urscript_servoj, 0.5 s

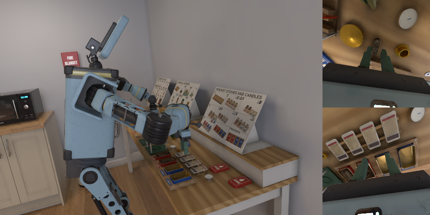R joints 68 56 -72 113 69 -88 63, 398 -279 906, 0 0 -100, -14 -99 0, 45. L joints 99 60 -122 79 97 -56 25, 459 478 843, -1 -1 -100, 15 -99 1, 24. Torso joints 501. Base. Camera 2 -1222 1386, 29 93 -23, 94 -32 -10
servoj([1.1907, 0.9792, -1.2572, 1.9776, 1.2121, -1.5330, 1.0933]) # right
rq_move(150) # right
servoj([1.7265, 1.0463, -2.1301, 1.3710, 1.6913, -0.9844, 0.4419]) # left
rq_move(199) # left
set_torso([0.501])
set_base([0.000, 0.000, 0.0000])

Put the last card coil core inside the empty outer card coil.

servoj([1.1922, 0.9800, -1.2559, 1.9796, 1.2126, -1.5341, 1.0942]) # right
servoj([1.6806, 1.0235, -2.1224, 1.3305, 1.6984, -0.9509, 0.4154]) # left
rq_move(201) # left
